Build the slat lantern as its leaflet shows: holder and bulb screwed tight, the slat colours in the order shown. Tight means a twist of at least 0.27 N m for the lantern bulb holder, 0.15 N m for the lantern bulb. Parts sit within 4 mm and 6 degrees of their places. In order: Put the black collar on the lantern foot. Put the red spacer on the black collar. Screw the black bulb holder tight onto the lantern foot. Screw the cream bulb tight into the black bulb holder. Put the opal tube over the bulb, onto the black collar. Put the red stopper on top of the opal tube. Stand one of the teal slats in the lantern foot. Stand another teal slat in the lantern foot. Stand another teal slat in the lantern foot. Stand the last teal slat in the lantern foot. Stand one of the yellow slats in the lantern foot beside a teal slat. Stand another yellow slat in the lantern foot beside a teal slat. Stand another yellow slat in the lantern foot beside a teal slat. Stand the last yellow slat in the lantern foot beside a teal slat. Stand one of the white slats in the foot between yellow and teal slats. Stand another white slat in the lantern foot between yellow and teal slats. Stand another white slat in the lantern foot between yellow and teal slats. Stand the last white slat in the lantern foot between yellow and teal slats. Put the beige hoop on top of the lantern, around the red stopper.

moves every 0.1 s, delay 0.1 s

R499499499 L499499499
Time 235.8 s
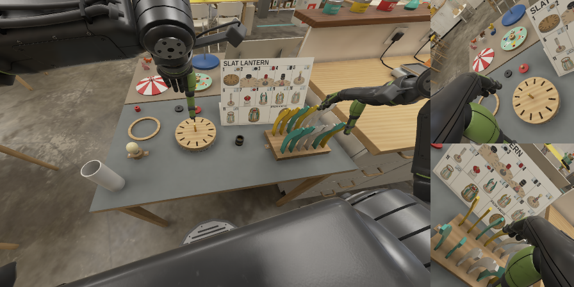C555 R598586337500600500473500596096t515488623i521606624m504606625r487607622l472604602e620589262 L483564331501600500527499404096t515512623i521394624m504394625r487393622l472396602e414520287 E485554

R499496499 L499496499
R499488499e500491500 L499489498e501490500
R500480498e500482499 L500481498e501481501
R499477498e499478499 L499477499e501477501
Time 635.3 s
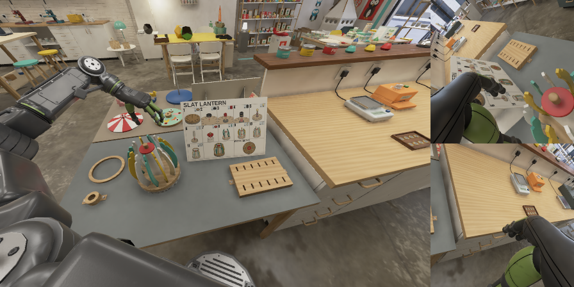C546 R606555283500600500553500585096t515488623i521606624m504606625r487607622l472604602e629534200 L433589365510599499401510502076t516497625i524408627m506404625r490459565l479461559e386556298 E517546

L453524515500462502500t500489500i500510500m500512500
L453530509500465502500t500489500i500511500m500512500
L455534505500468502500t500491500i500511500m500512500
L457538502499472502500t500492500i500511500m500511500
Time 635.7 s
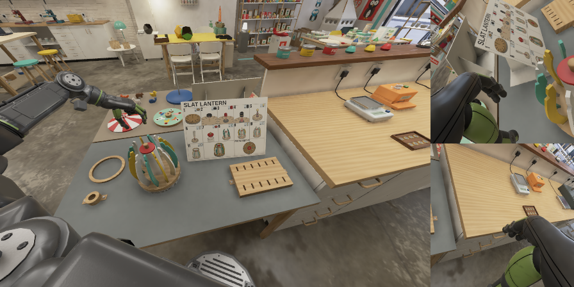C546 R606555283500600500553500585096t515488623i521606624m504606625r487607622l472604602e629534200 L413599373506600503415507448052t515485625i524417626m506419625r490459565l479461559e379556287 E517546

L458540499499474502500t500498500i500505500m500505500
L459541498499476502500t500496500i500506500m500503500
L460540497499478501500t500496499i500503499m500503499
L461541497499479501500t500499500i500502500m500501500
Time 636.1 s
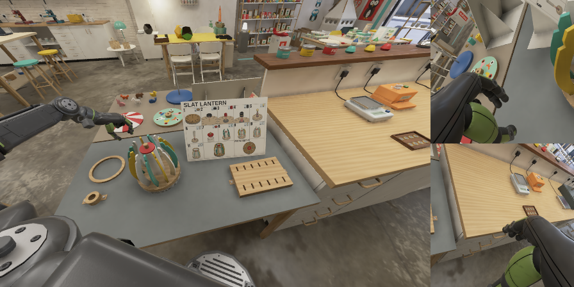C546 R606555283500600500553500585096t515488623i521606624m504606625r487607622l472604602e629534200 L392619373502600502446503416035t515478625i524427626m506429625r490459565l479461559e376556280 E517546

L460541496499480502500t500499500i500501500
L463539496499482501500
L466535497499485501500
L475526498499489501500
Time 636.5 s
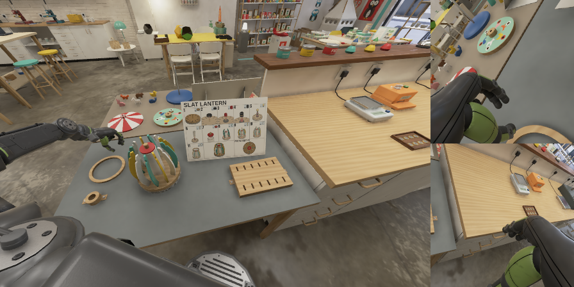C546 R606555283500600500553500585096t515488623i521606624m504606625r487607622l472604602e629534200 L375637372501600501472501404032t515477625i524429626m506430625r490459565l479461559e377559282 E517546

L484516498500493501500
L494506499
L499501499500499501500
hold
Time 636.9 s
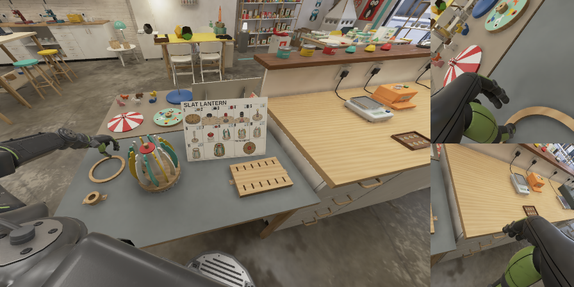C546 R606555283500600500553500585096t515488623i521606624m504606625r487607622l472604602e629534200 L369643371500600500480500402032t515477625i524429626m506430625r490459565l479461559e378561283 E517546

L501498499
hold
hold
L503502499
L505506498
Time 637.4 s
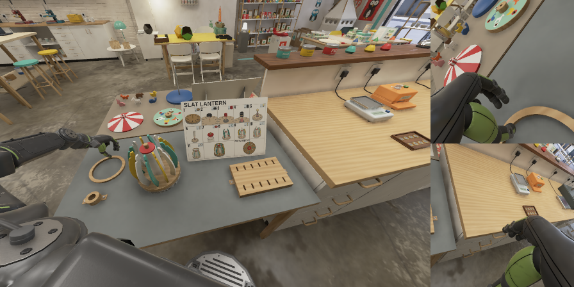C546 R606555283500600500553500585096t515488623i521606624m504606625r487607622l472604602e629534200 L369643371500600500480500402032t515477625i524429626m506430625r490459565l479461559e378560283 E517546

L506512497
L505515497
L503513499
L501508500t500494500i500506500m500505500
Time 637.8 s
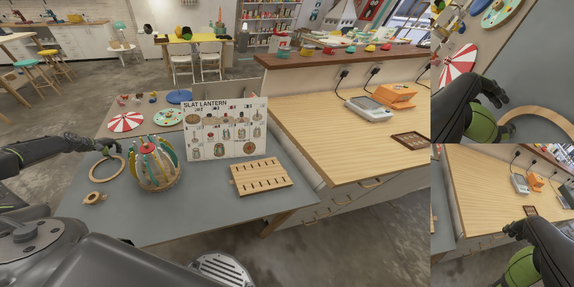C546 R606555283500600500553500585096t515488623i521606624m504606625r487607622l472604602e629534200 L371648371500600500480500402032t515477625i524429626m506430625r490459565l479461559e378562284 E517546

L501504499
L501501499t500493500i500506500m500505500
Lt500492499i500506500m500505500
Lt500493499i500506500m500505500
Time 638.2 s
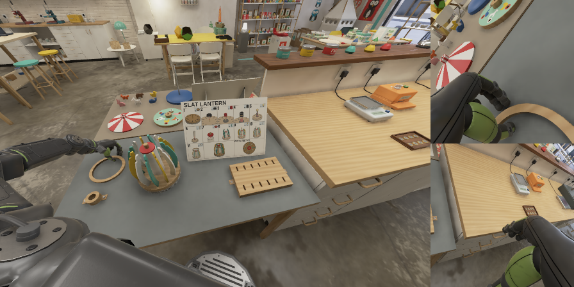C546 R606555283500600500553500585096t515488623i521606624m504606625r487607622l472604602e629534201 L371650371500600500481500402024t515474625i524435626m506434625r490459565l479461559e378563285 E517546

Lt500493499i500506500m500505500
Lt500494500i500506500m500506500
Lt500494500i500507500m500506500
Lt500494500m500506500
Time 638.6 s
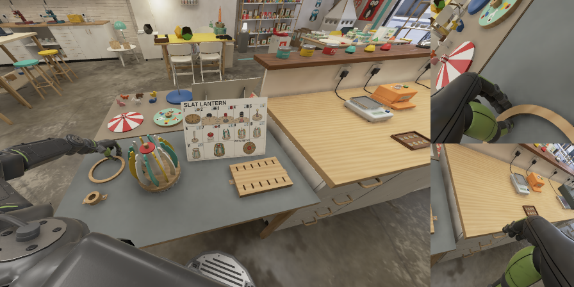C546 R606555283500600500553500585096t515488623i521606624m504606625r487607622l472604602e629534200 L371650371500600500481500402012t515468625i524442626m506441626r490459565l479461559e378563285 E517546

Lt500496499i499503499m500501499
Lt501489497i498506498m500503498l500500499
Lt502481493i498509496m499506496r500500497l500500497
Lt503475491i498511496m499509496
L501500500t503477491i498511495r500500497
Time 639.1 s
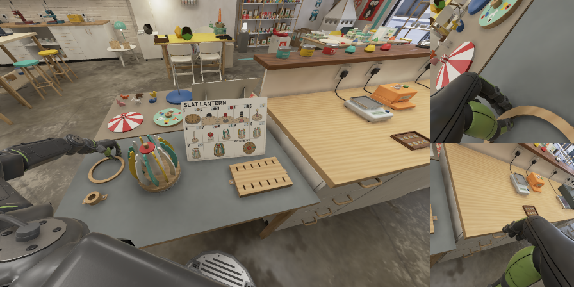C546 R606555283500600500553500585096t515488623i521606624m504606625r487607622l472604602e629534200 L371650371500600500481500402008t515467625i524444626m506444625r490459564l479461558e378563285 E517546

L502495500i497512496m499510496r500500497l501499498
L502486500500501500500l501499498
L504471499500503500500t503478492i497512495r500500497l501499498
L507457497500505500500r500499497l500500498
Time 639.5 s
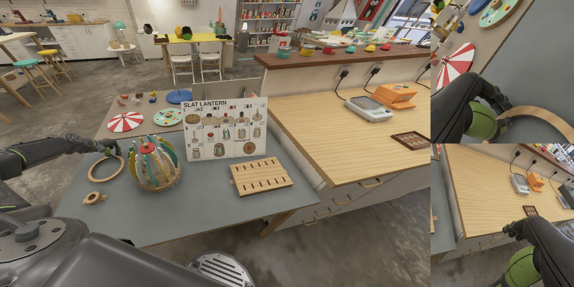C546 R606555283500600500553500585096t515488623i521606624m504606625r487607622l472604602e629534200 L372648371500600500480500402007t515466625i524444626m506444625r490459561l479460555e378562284 E517546

L512448496500507499500
L516444495500509499500t503477492r500499497l500500498
L519443495500510500500
L521443495500509500500
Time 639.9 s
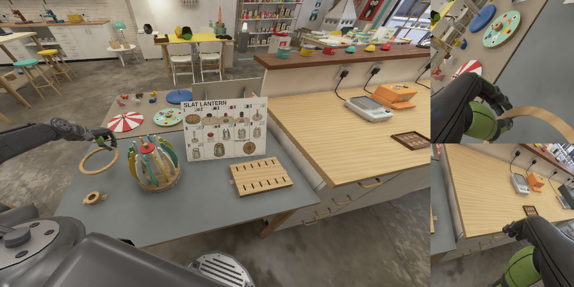C546 R606555283500600500553500585096t515488623i521606624m504606625r487607622l472604602e629534200 L376628370500600500470500405007t514467625i524445626m505444625r490459558l479460553e375555277 E517546

L525445494500508499500r500499499l500499499
L528447494499507499500
L533450494
L538455494
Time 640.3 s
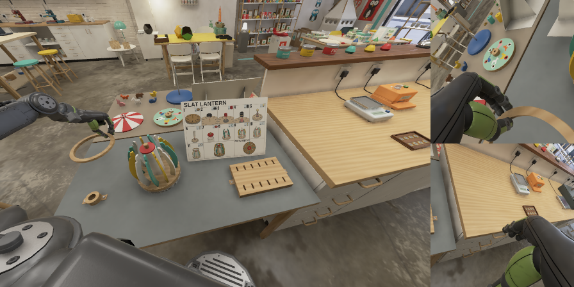C546 R606555283501600500553500585096t515488623i521606624m504606625r487607622l472604602e629534200 L386604367500600500458500409007t514467625i524445626m505444625r490458556l478459551e373550271 E517546

L544463493500498499500
L550471493500494499500
L555482493499489500500
L558492494499486500500
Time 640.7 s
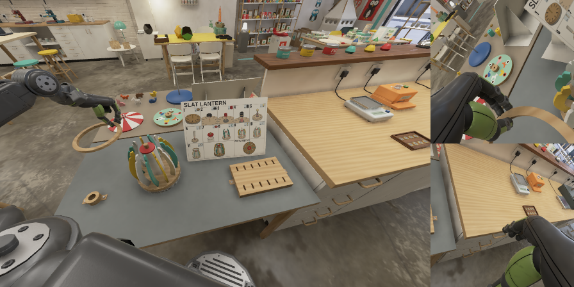C546 R606555283500600500553500585096t515488623i521606624m504606625r487607622l472604602e629534200 L404588365500600500462500408007t514467625i524445626m505444625r490458556l478459551e373549271 E517546

L558502495500483499500
L554508496500482499500
L541509497499485499500
L527507498499490499500
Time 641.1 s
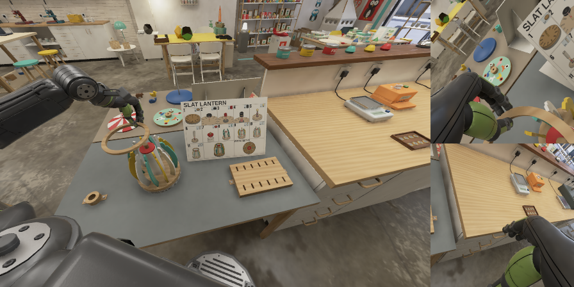C546 R606555283500600500553500585096t515488623i521606624m504606625r487607622l472604602e629534200 L428588362500600501485500401007t514467625i524445626m505444625r490458556l478459551e376554280 E517546

L513504498500495499500
L504501498500498500500
hold
hold
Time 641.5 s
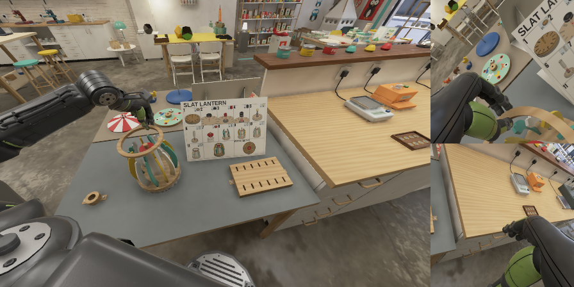C546 R606555283500600500553500585096t515488623i521606624m504606625r487607622l472604602e629534200 L435590362500600500495500400007t514467625i524445626m505444625r490458556l478459551e378556285 E517546

L500502501499499500500e500497502
L500505502499499501500
L501508503499498501500
L501511502498497501500
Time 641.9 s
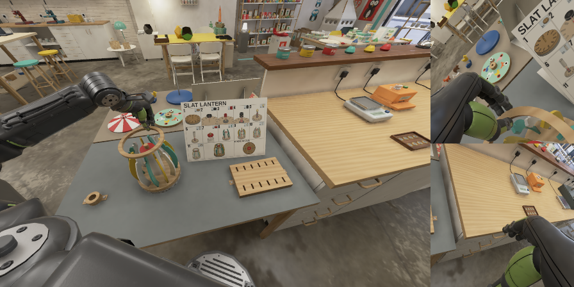C546 R606556283500600500553500585096t515488623i521606624m504606625r487607622l472604602e629535200 L435592363499600499496499400007t514467625i524445626m505444625r490458556l478459551e379557287 E517546

L501508502499498501500
L500505501
L500502499
hold
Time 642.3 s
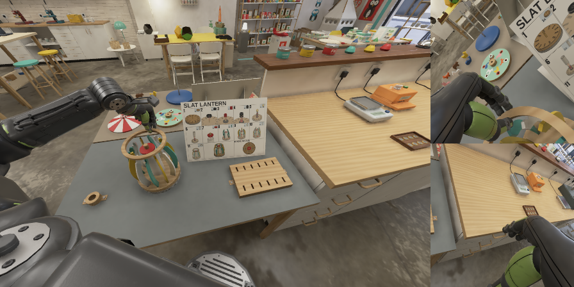C546 R606556283500600500553500585096t515488623i521606624m504606625r487607622l472604602e629535200 L436596363499600498499498400007t514467625i524445626m505444625r490458556l478459551e380558288 E517546

L500499499
hold
hold
L500501499
L500503499
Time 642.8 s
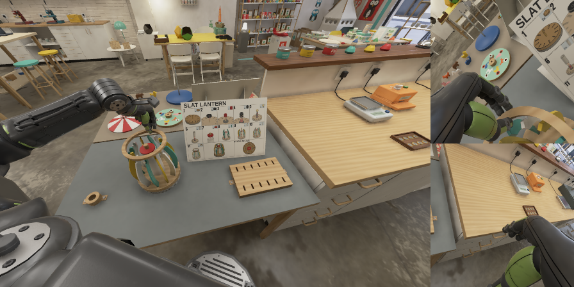C546 R606556283500600500553500585096t515488623i521606624m504606625r487607622l472604602e629535200 L436596363499600498499498400007t514467625i524445626m505444625r490458556l478459551e380558288 E517546

L500504499
L500504499
L500505499
L500505499
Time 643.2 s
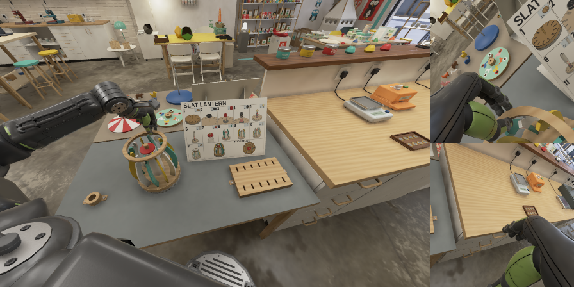C546 R606556283500600500553500585096t515488623i521606624m504606625r487607622l472604602e629535200 L436598363499600498499498400007t514467625i524445626m505444625r490458556l478459551e379558288 E517546

L500504499
L500504499
L500504499
L500504499
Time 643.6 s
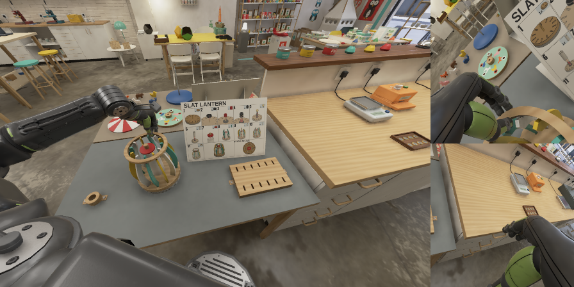C546 R606556283500600500553500585096t515488623i521606624m504606625r487607622l472604602e629535200 L436601363499600498499498400007t514467625i524445626m505444625r490458556l478459551e379558287 E517546

L500504499
L500504499
L500504499
L500504499
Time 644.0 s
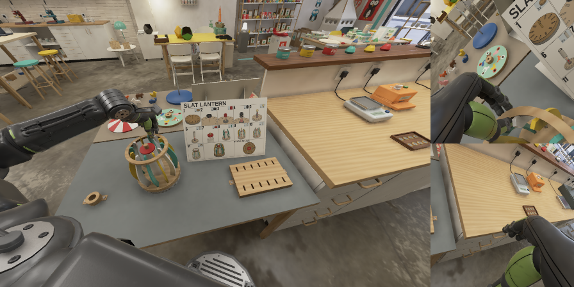C546 R606556283500600500553500585096t515488623i521606624m504606625r487607622l472604602e629535200 L436603363499600498499498400007t514467625i524445626m505444625r490458556l478459551e379559287 E517546

hold
L500499499
hold
hold
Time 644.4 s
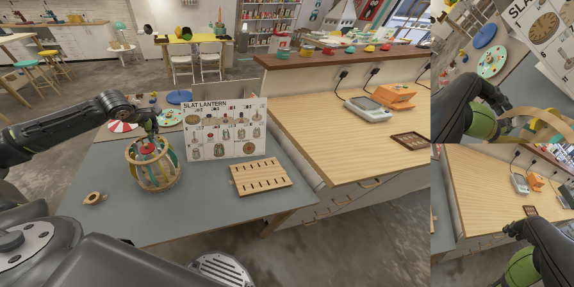C546 R606556283500600500553500585096t515488623i521606624m504606625r487607622l472604602e629535200 L436603363498600498499498400007t514467625i524445626m505444625r490458556l478459551e379559287 E517546

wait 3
Lt501487496i498506498m500505498
L500499500500499501500t500499500i500501500m500501500
Lt500502500i500498500m500498500
L500499500500500500500t500504500i500496500m500496500
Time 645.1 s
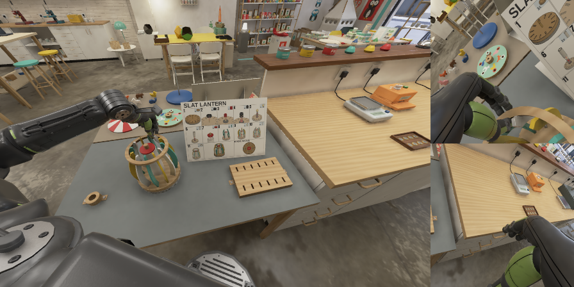C546 R606556283500600500553500585096t515488623i521606624m504606625r487607622l472604602e629535200 L436603363498600498499498400008t514468625i524445626m505444626r490458556l478459551e379559288 E517546

L499495499t501506499i501490499m500491499r500501502l500501502
L499488499i500491500m500492500
L500479498t501501500i500494500r500502506l500502505
L502472497t500498500m501499500r500501504
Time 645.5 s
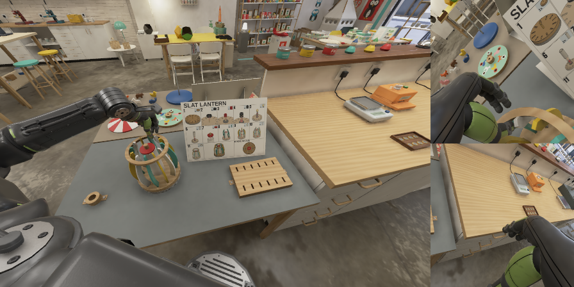C546 R606556283500600500553500585096t515488623i521606624m504606625r487607622l472604602e629535200 L436601363498600498499498400022t515473625i524437625m505436625r490458558l478460553e379559288 E517546

L505468490
L508465483500501499500t500504500i500495500m501495500r500500502l501500502
L511464476501500499500t500509500i500491500m500490500r500500502
L512465472501500499500m500491500l501500502
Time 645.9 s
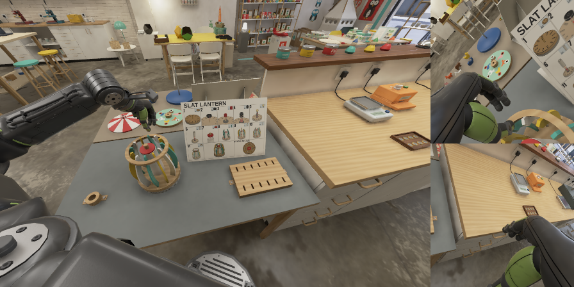C546 R606556283500600500553500585096t515488623i521606624m504606625r487607622l472604602e629535200 L438588359499600498499498400023t515472625i524434626m506434625r490460562l478461557e380557288 E517546

L510473476r500500502l500500502
L507482484r500500502
L504491493
Lr500500501
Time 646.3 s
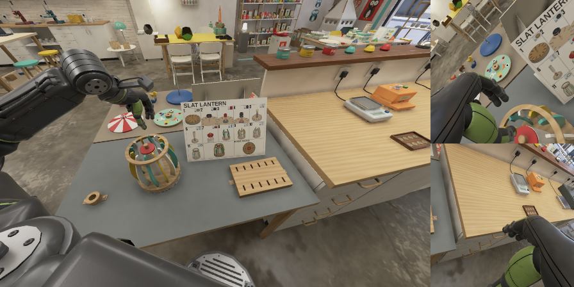C546 R606556283500600500553500585096t515488623i521606624m504606625r487607622l472604602e629535200 L442576350499600500499500400040t515481625i524426626m506426625r490460565l479461559e380555289 E517546

L500499500500500500500
hold
hold
hold
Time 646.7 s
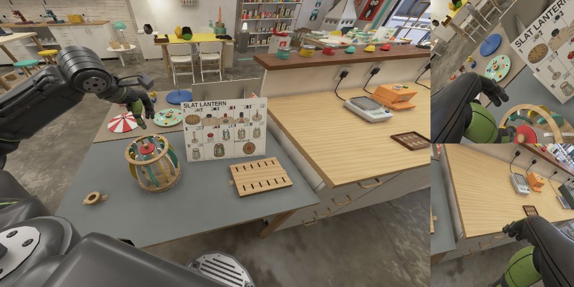C546 R606556283500600500553500585096t515488623i521606624m504606625r487607622l472604602e629535200 L442576350499600500499500400040t515481625i524426626m506425625r490460566l478461559e380555289 E517546

hold
hold
hold
hold
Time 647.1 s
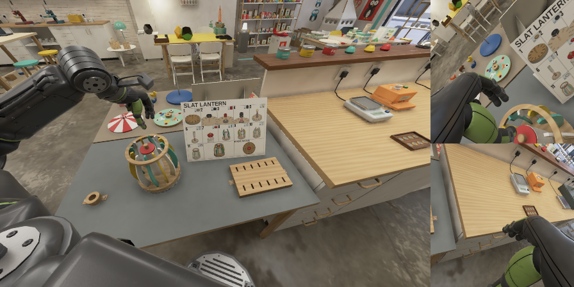C546 R606556283500600500553500585096t515488623i521606624m504606625r487607622l472604602e629535200 L442576350499600500499500400040t515481625i524426626m506425625r490460566l478461559e380555289 E517546

hold
hold
hold
hold
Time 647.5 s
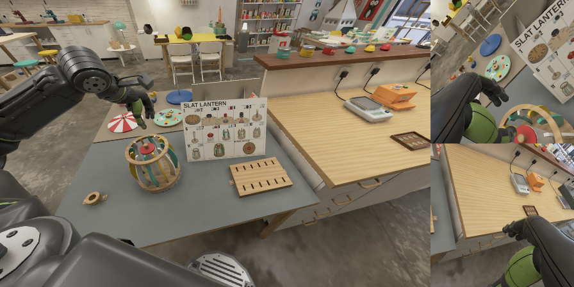C546 R606556283500600500553500585096t515488623i521606624m504606625r487607622l472604602e629535200 L442576350499600500499500400040t515481625i524426626m506425625r490460566l478461559e380555289 E517546

done
